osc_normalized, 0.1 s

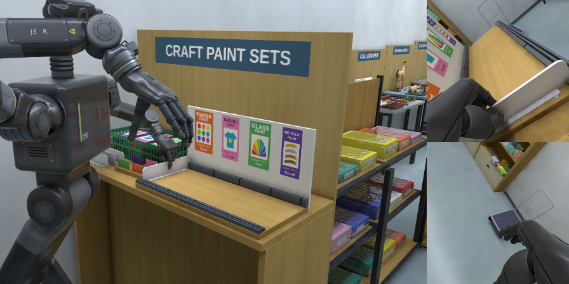R 380 -326 405, 0 0 -100, 100 0 0, 96, tips 15 -12 123, 21 106 124, 4 106 125, -13 107 122, -28 104 102. L 143 501 55, 10 -7 -99, -84 53 -12, 0, tips 16 -50 121, 16 -61 126, 7 -45 63, -10 -43 56, -22 -42 51. Base. Camera 628 -1089 613, -17 95 -26, 98 18 2

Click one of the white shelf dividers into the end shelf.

[0.002, 0.000, -0.001, 0.000, 0.000, 0.000, -1.00, 0.000, 0.000, 0.000, 0.000, 0.000, 0.000, 0.000, 0.000, 0.000, 0.000, 0.000, 0.000, 0.000, 0.000, 0.000, -0.002, -0.001, 0.003, 0.000, 0.000, 0.000, 1.00, 0.000, 0.000, 0.000, 0.000, 0.000, 0.000, 0.000, 0.000, 0.000, 0.000, 0.000, 0.000, 0.000, 0.000, 0.000, 0.000, 0.000, 0.000]
